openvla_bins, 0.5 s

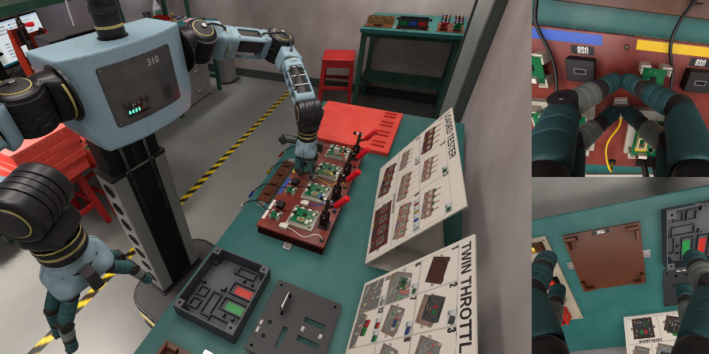R -253 197 488, 5 77 64, 59 -54 60, 112, tips 19 -66 131, 19 66 131, -19 66 131, -19 -66 131. L 132 -16 1024, 5 77 64, 35 -62 70, 0, tips 19 7 131, 19 -5 131, -19 -8 131, -19 9 131. Base. Camera 707, -5 -77 -64

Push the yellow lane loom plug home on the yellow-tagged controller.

128 128 128 128 128 128 255 128 128 128 128 128 128 128 128 128 128 128 128 130 126 117 125 79 106 1 128 129 128 128 128 128 128 128 128 128 128 128 128 128 128
